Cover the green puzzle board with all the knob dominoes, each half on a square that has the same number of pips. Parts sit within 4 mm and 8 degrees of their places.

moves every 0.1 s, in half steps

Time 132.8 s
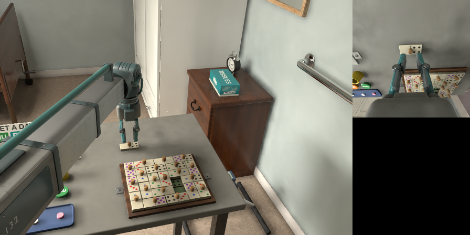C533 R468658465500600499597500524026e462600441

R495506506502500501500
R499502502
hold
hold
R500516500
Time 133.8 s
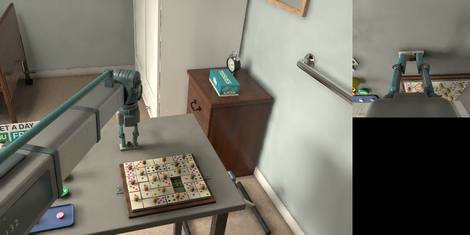C533 R467664466500600500597500524022e462604441

hold
hold
hold
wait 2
R500494500
R501468498
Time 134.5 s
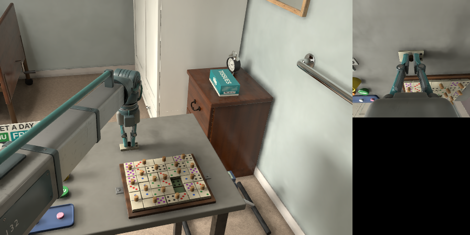C533 R467664466500600500597500524011e462604441

R502440497500498500500
R512428484500486500500
R525436471500472500500
R547460448500450500500
R564480428500430500500
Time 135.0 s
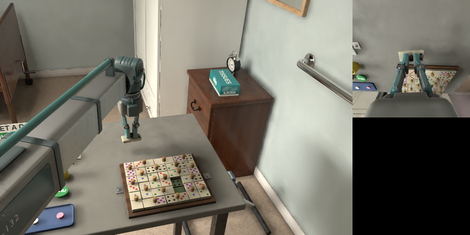C533 R471652461500600500593500537011e465594437

R579492410500414500500
R587498400500404500500
R590500396500400500500
R590502396501398498500
R590500396501398498500
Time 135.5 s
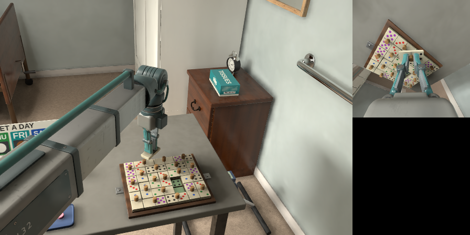C533 R489651441499600500548500588011e480593417

R589500397500400497500
R584504403498406499500
R573510415498416499500
R555520437498436499500
R538528456500456500500
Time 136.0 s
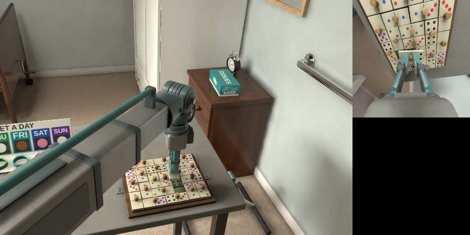C533 R505652422500600500489500599011e494594399

R520530478
R510526490500490500500
R501516498
hold
hold
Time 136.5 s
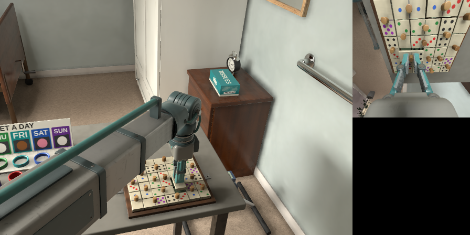C533 R508657418500600500475500597011e496598397

hold
R500508500
R500518500
R500522500
R502520501
